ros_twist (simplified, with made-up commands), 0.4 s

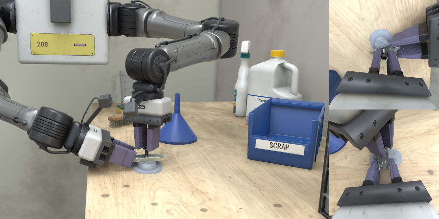R 564 219 26, -9 91 -39, 99 10 0, 27. L 560 262 54, 0 0 -100, -53 -85 0, 19. Camera 1316 222 277, -98 10 -19, 10 99 2

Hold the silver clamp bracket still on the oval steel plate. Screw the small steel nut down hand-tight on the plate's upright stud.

right_twist: {linear: {x: 0.000, y: 0.000, z: 0.000}, angular: {x: 0.00, y: 0.00, z: 0.00}}
right_gripper: {position: 0.022}
left_twist: {linear: {x: 0.000, y: 0.000, z: 0.001}, angular: {x: 0.00, y: 0.00, z: 2.10}}
left_gripper: {position: 0.019}
